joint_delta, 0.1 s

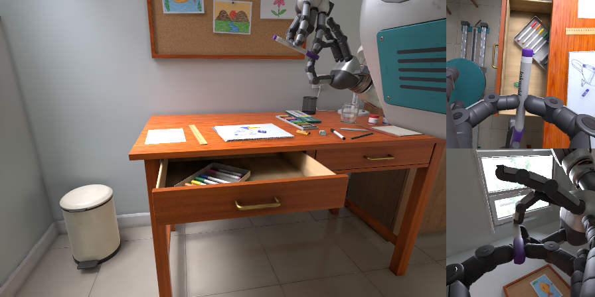R joints 29 29 -35 118 137 -30 -72, 498 26 1047, 8 89 44, 0 -44 90, 8, tips 0 -15 128, 23 79 145, 0 10 130, -23 79 145. L joints 132 7 -126 85 -55 92 58, 500 82 1064, 0 39 -92, 100 0 0, 4, tips 0 13 129, 23 -79 144, 0 -9 131, -23 -79 144. Torso joints 617. Base. Camera -137 375 1013, 93 -16 -32, -17 -99 0

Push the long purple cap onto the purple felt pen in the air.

R500500499500500501500492t500511494i500500500m500482488r500500500 L501502503504501495504496t500497499i500500500m500505498r500500500 B500500500
